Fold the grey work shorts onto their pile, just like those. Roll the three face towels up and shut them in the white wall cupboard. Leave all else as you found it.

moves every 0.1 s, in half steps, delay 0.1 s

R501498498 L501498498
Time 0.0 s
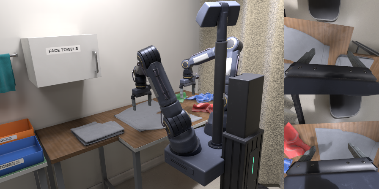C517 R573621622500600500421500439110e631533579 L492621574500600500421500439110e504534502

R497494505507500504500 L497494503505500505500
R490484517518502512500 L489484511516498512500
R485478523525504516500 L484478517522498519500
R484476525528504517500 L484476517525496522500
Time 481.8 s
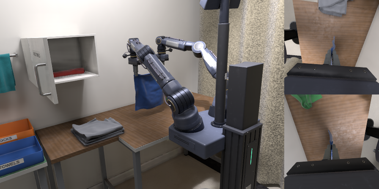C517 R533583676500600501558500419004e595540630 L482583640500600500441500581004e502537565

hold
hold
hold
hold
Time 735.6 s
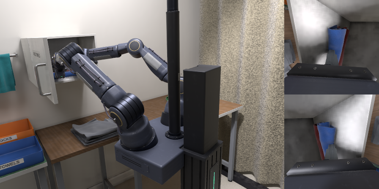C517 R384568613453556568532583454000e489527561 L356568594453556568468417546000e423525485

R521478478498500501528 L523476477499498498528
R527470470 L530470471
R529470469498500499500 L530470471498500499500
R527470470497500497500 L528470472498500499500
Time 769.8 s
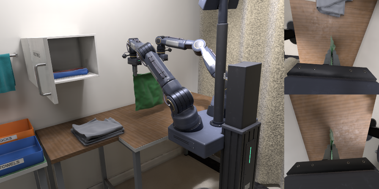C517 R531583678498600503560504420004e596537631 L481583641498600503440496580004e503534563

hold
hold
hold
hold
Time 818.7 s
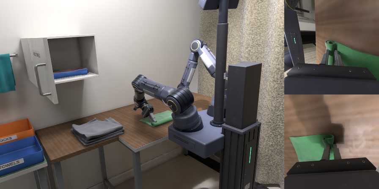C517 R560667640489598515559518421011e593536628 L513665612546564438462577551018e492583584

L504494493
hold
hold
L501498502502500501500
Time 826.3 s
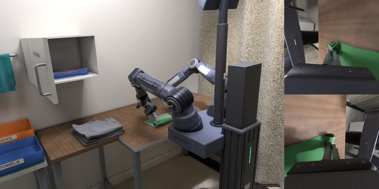C517 R562661639545565438538424448006e592575651 L516661606546565439462576552007e488576579

R491502513482500486500 L491502511480500487500
R491504513490500492500 L489506511
R491508513499500498500 L489510513
R490512515505500503500 L489512513505502505500
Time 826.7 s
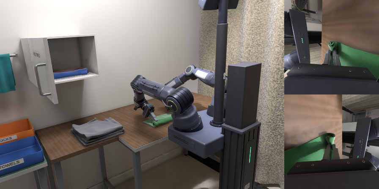C517 R559662642549556433533417455006e587585650 L514662609549556434466583545007e490585583

R488514518510498508500 L488516516510500508500
R490514515513498511500 L488514516513500511500
R492508508510500508500 L492508508510500508500
hold
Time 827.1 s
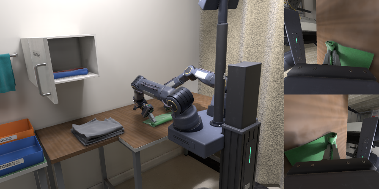C517 R557665645546563437537422449006e587584649 L512665612546563438462577551007e491584583

hold
R502500499
R502500499502500499517
hold
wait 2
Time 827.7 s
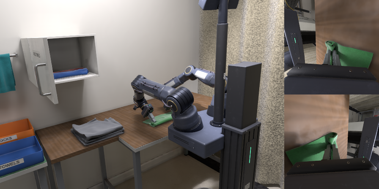C517 R557665645546563437537423449006e587584649 L512665612546564438462577551007e491584583

hold
hold
hold
R503498495
R506494492
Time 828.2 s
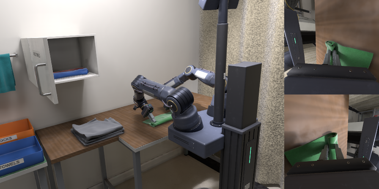C517 R557665645546563438537422449022e587584649 L512665612546564438462577551007e491584583

hold
hold
hold
R500498500502500501500
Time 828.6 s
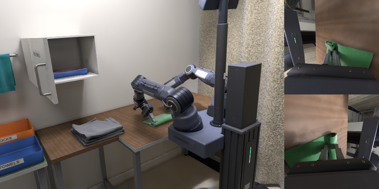C517 R557664645546563438537423448023e588582650 L512665612546564438462577551007e491584583

R491492511508500506500
R483486521516500512500
R484482519523500517500
R494478510526500518500
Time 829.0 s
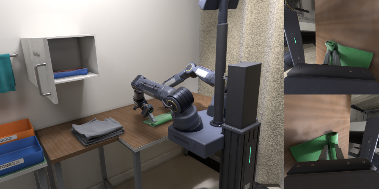C517 R555662648541572444542431441023e589576649 L512665612546564438462577551007e491584583

R499474502528500519500
R501474498529500521500
R503476495529500521500
R504480493529500521508e544434488
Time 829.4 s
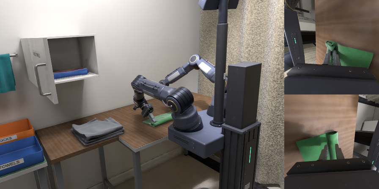C517 R555657648529587461551451429023e597560648 L512665612546564438462577551007e491584583

R506490492529500521500
R508498490529500521500
R509500487530500521500
R510500485530500519500
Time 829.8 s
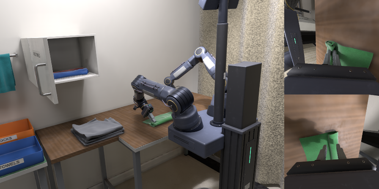C517 R556656646515597480557475422031e605548644 L512665612546564438462577551007e491584583

R512500482528500519500
R514502482529500521500
R517502479530500521500
R517500477526500520500
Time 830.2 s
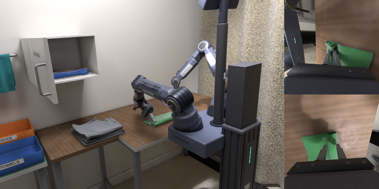C517 R559657643501600501559500419031e608537637 L512665612546564438462577551007e491584583

R509498481516498512500
R504498493505500505500
hold
R502500499500500500500
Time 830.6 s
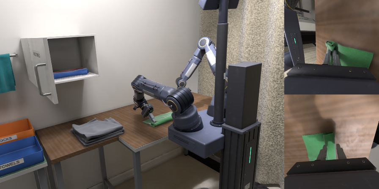C517 R560657641495600508558509419031e607534633 L512665612546564438462577551007e491584583

hold
hold
R499508498505500503500
R501518496508500506500
R500524494508498506500
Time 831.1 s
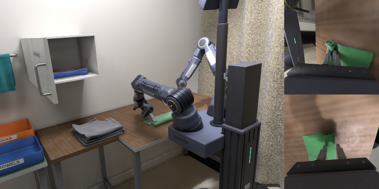C517 R560659641493599510558513420031e605533632 L512665612546564438462577551007e491584583

R501524496505498505500
R499524498
R500524500
R500524500
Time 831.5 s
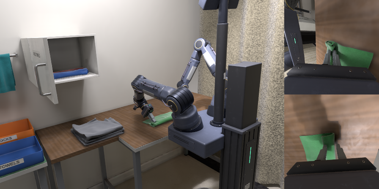C517 R560664640491599512559516421031e599535631 L512665612546564438462577551007e491584583

R500522500
R500514500
R502506499500500500497
hold
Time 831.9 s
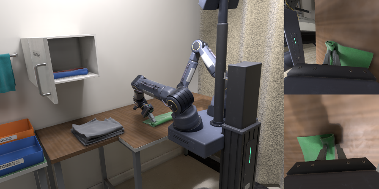C517 R560667641490599513559516421031e596537631 L512665612546564438462577551007e491584583

R501504498502500499500
R501504498502500501500
R503502497502500501497
hold
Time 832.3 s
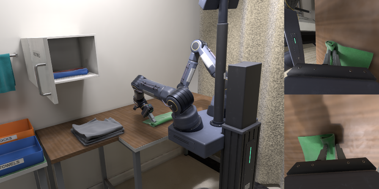C517 R560667641489598515559518421026e594536629 L512665612546564438462577551007e491584583

R503502497502500499497
hold
R503502495500500500497
hold
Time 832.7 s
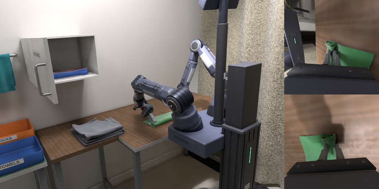C517 R560667641488598516559519421021e593535628 L512665612546564438462577551007e491584583

R503504497500500500497
R503504497
R503502497499500498497
hold
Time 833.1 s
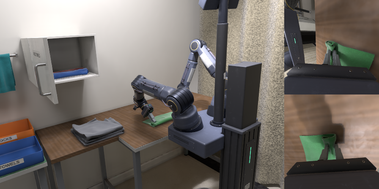C517 R560666641488598516559520422018e592535628 L512665612546564438462577551007e491584583

R503504497500502500497
hold
R503504497500500500497
hold
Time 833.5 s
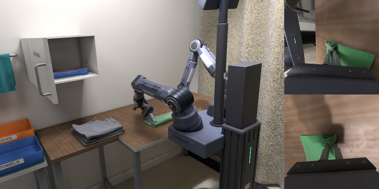C517 R560667641488598516558520421017e592535627 L512665612546564438462577551007e491584583

R503504497498500499497
hold
R503504497499500498497
Re502506506
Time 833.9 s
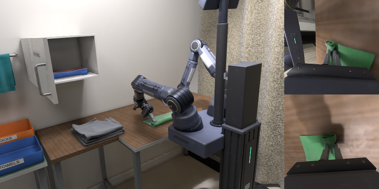C517 R560666641488598516558519421016e593535628 L512665612546564438462577551007e491584583

R503504497500500500500
R503504497498500501497
hold
hold
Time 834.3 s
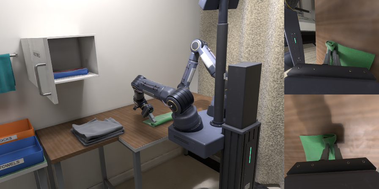C517 R560666641488598515558519421016e594535628 L512665612546564438462577551007e491584583

L500500500500500500515
hold
hold
hold
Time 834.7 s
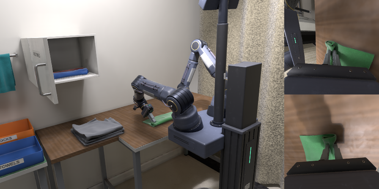C517 R560666641488598515558519421016e594535628 L512665613546563438462577551010e491585583

hold
L501500498
L501500498
L503496495
L504494493
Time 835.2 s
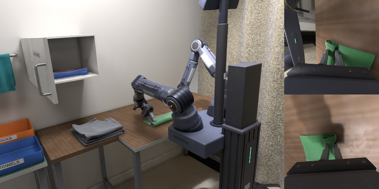C517 R560666641488598515559519421016e594535628 L512665612546563438462577551022e491584583

L505494495
hold
hold
L498496501502500501500
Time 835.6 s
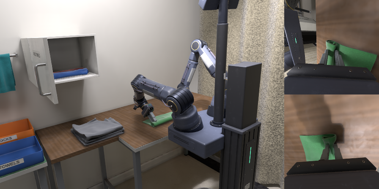C517 R560666641488598515559519421016e594535628 L512664612546564438462577551022e491583583

L491492511508500506500
L483486521516500512500
L487482520523500517500
L494480510526500518500
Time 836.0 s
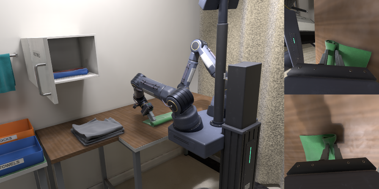C517 R560666641488598515559519421016e594535628 L510662615542571443458571557022e490577581

L501476502528500519500
L501474498529500521500
L503476495529500521500
L504482493528500519509
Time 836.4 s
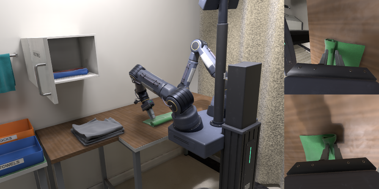C517 R560666641488598515559519421016e594535628 L510658615531586459449551569022e489560574

L506488492529500521500
L508496490529500521500
L509500489529500521500
L510502485529500521500e513452472
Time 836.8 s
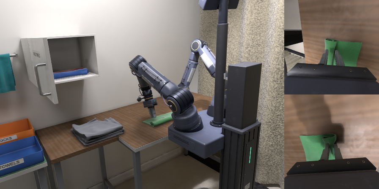C517 R560666641488598515559519421016e594535628 L511656614517596477443528577030e492547567

L512502482528500519500e520454476
L513502480528500519500e532452481
L515500479529500521500e546450487
L517500479526500520500
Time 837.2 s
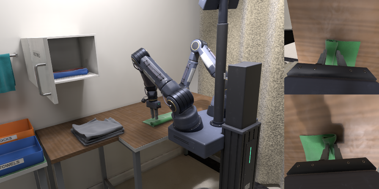C517 R560666641488598515559519421016e594535629 L513657610502600497440503580031e498537563

L513498486516500512500
L507498494
hold
hold
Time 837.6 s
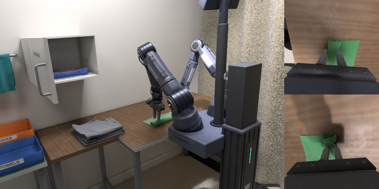C517 R560666641488598515559519421016e594535629 L515657608494600507441491580031e504533563

hold
L501510498505500503500
L503520497510502506500
L503524497510502506500
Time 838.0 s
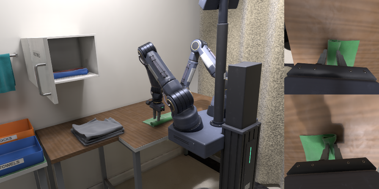C517 R560666641488598515558519421016e594535629 L515659608493599510441487580031e506533565

L502524499
L499524498502500501500
L499526498
L500526500
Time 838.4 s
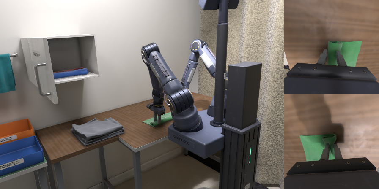C517 R560666641488598515559519421016e594535629 L515664608491599513442485580031e510535570

L501522502
L500516500
L501508498500500500497
hold
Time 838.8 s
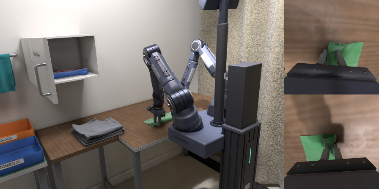C517 R560666641488598515559519421016e594535629 L515667609491599513442484580031e511537572

L501502498501500502500
hold
L501502496502500501500
hold
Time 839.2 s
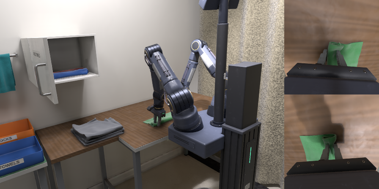C517 R560666641488598515559519421016e594535629 L515667609490598515442482579029e514536573

L501500496502500501497
hold
L501502498500500500497
hold
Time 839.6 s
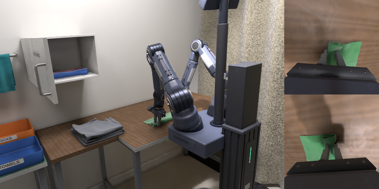C517 R560666641488598515559519421016e594535629 L515667609489598516442481579025e516535573

L501502496498500501497
hold
L501502498500500500497
hold
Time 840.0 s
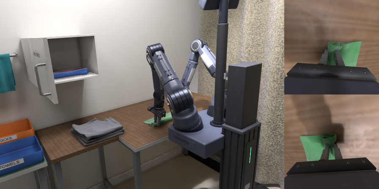C517 R560666641488598515559519421016e594535629 L515667609489598516442481579021e516535573

L501504496500500500497
hold
L501504498498500501497
hold
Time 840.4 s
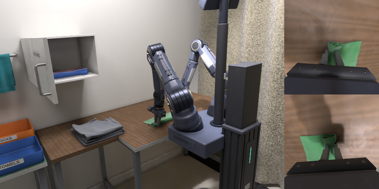C517 R560666641488598515559519421016e594535629 L515667608489598516442480579019e517535574

L499504498499500498497
hold
L501504496500500500497
hold
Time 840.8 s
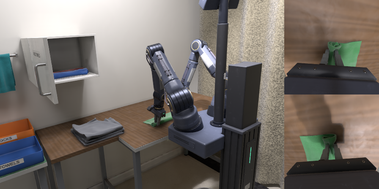C517 R560666641488598515558519421016e594535629 L515667609489598516442480579017e516535573

L501504498498500501497
L499504498
L499504498500500500497
hold
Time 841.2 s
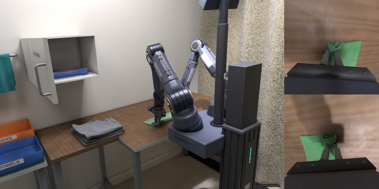C517 R560666641488598515559519421016e594535629 L515667609489598516442480579016e516535573

L501504496500500500497
hold
R502504499499500498500 L499504498498500499497
R504500499491502490500 L501502496488498493500
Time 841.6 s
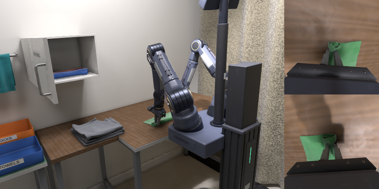C517 R560666641488598515559519421016e594536629 L515666608489598516442481579015e516535573

R507496494479502483500 L502496491477498485500
R508494492471502479497 L504494491470500479497
R509492489469500477500 L505490488467500478500
R508492490470500479497 L507490488469500477497
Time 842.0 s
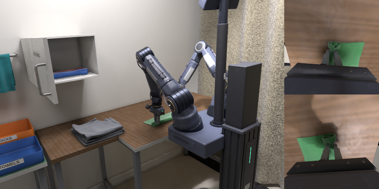C517 R561665640502600499559498419014e604542639 L516665608501600498441502580014e497542568

R508492490470500479500 L507492488471500479500
R506492492470500479497 L506492490471500477497
R504492493470500479497 L504492493469500477500
R505492495470500479500 L502492493470500479497
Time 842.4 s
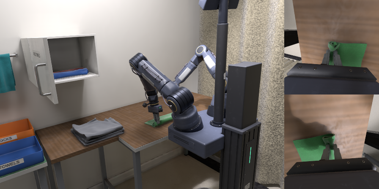C517 R562664639516596478557473422013e605550645 L517664606517596477443528577013e490551568

R505492495471500479497 L503492495471500479500
R503492497471500479500 L503490495471500479500
R501492498471500479500 L501492496471500479500
R499492498470500479500 L501492498471500479500
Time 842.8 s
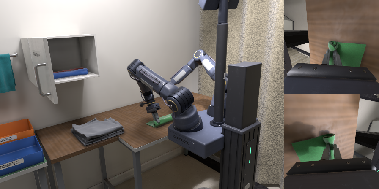C517 R562662638530586459551449430012e601559648 L517662605530586459449551569012e487560572

R500492500470500479500 L499494498471500479500
R499494502471500479500 L498494501470500479500
R497496505471500479500 L495496504470500479500
R496496507471500479500 L494496508472500481500
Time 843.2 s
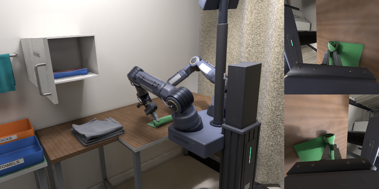C517 R561661639542571443542429443012e595571650 L517661606543570443458572556012e487572577

R494498510473500478500 L492498508474500480500
R491502513481498484500 L491502511480500487500
R491506513489498491500 L489506511488500493500
R491508513498500499500 L489508513
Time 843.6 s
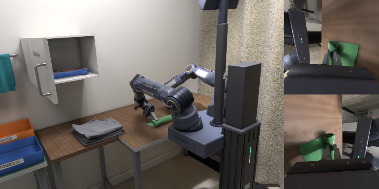C517 R559661642549556434533417454012e587583650 L514661609549556434466583545012e490584582

R490512515505500503500 L489512513505500503500
R490514517510500508500 L488516516510502508500
R490514515515500510500 L488514516513502511500
R494510510 L492510510510500508500
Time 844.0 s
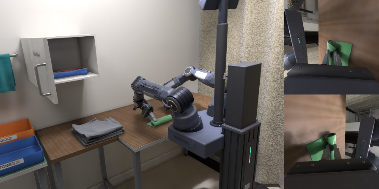C517 R557664645546562437536422450012e587584649 L512664612547561436464579550012e491586584

hold
hold
L499500498501500502500
R502500499502500501515
hold
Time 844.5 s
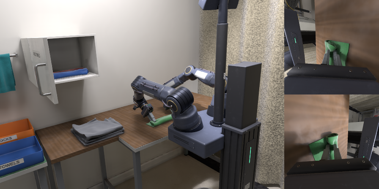C517 R556665646546564438537423448012e587584649 L511665613546564438462577551012e491585583

hold
hold
hold
hold
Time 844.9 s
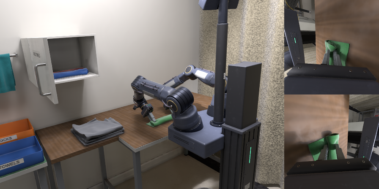C517 R557664646545564438537423448026e587583649 L511665613546564438462577551012e491585583

R499502498
R501500496 L501498498
R503498495
R503498495
R503498495 L501500498500500500497
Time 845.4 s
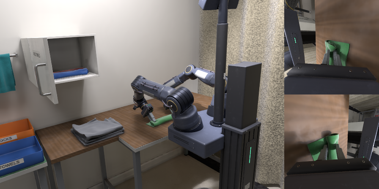C517 R557664646545564438537423448027e587583649 L511665613546564438462577551012e491585583

L501500498500500500507
R500498500501500502500
R491492511508500506500 L499498498501500502507
R483486521516500512500
